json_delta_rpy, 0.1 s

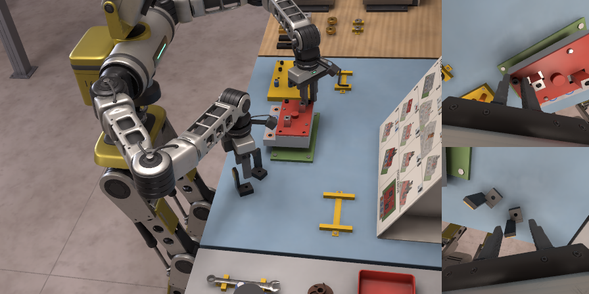R 355 -195 970, 0 0 -100, 51 -86 0, 50. L 493 106 970, 0 1 -100, -68 -74 -1, 22. Base. Camera 670 -1291 2017, -24 72 -65, 97 22 -12

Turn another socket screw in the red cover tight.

{"left": {"grip": 0.24}}
